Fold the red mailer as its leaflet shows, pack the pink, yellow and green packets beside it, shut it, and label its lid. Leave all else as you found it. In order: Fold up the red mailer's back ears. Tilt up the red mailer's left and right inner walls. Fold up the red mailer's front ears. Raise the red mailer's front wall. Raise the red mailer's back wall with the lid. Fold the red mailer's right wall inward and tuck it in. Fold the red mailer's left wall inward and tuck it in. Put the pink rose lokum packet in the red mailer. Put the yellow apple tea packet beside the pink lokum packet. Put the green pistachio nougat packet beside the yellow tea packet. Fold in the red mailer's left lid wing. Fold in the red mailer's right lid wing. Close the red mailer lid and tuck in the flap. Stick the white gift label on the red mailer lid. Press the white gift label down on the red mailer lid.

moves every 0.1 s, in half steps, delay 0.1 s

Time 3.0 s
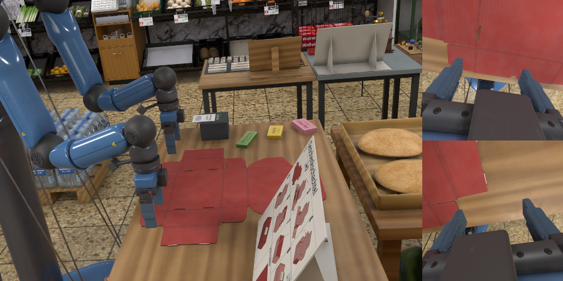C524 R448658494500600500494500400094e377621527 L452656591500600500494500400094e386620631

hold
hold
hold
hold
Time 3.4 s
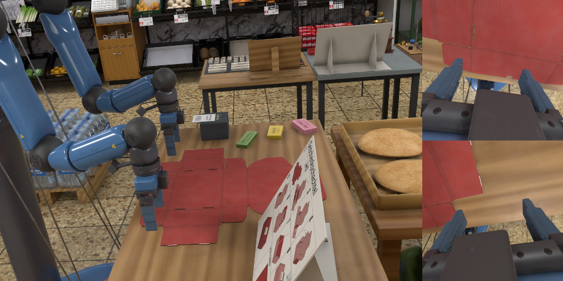C524 R448658492500600500494500400094e378621523 L453656590500600500494500400094e386620627

hold
hold
B500500500 E506500
E526497
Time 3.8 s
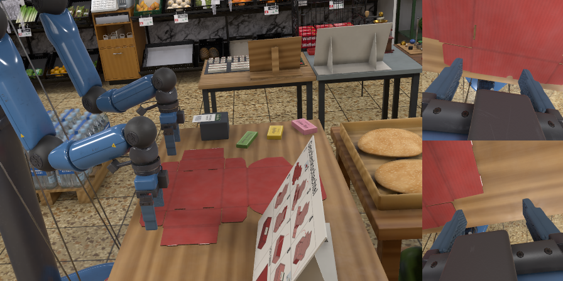C524 R448658492500600500494500400094e378621523 L453656590500600500494500400094e386620627

E557494
E585491
E597490
E588491
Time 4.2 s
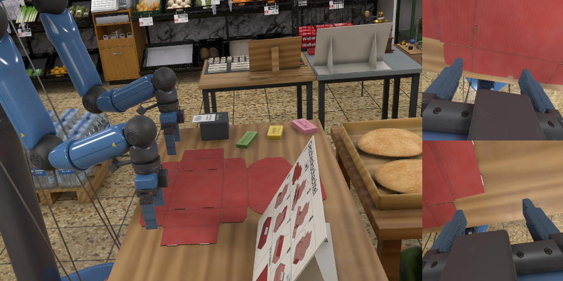C524 R448658493500600500495500400094e378621523 L452656591500600500494500400094e386620627

E561494
hold
hold
hold
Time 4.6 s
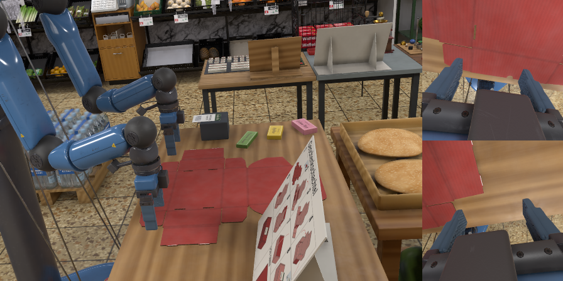C524 R448658493500600500494500400094e378621523 L453656590500600500494500400094e386620627

hold
hold
hold
R542514514500500498476 L540514508498500498476
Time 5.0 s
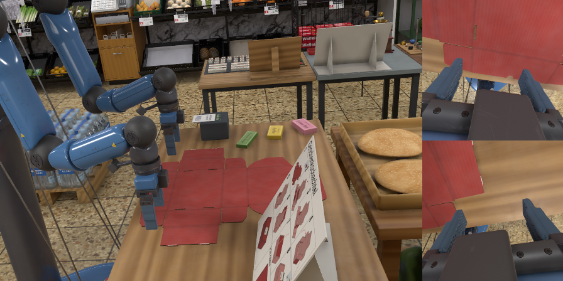C524 R448658493500600500494500400094e378621523 L453656590500600500494500400094e386620627

R581528529500498494500 L577530515496500496500
R597532540502498492500 L593534522494500496500
R596532546502500492500 L595534526494502494500
R592528552502500492500 L591532533496502492500
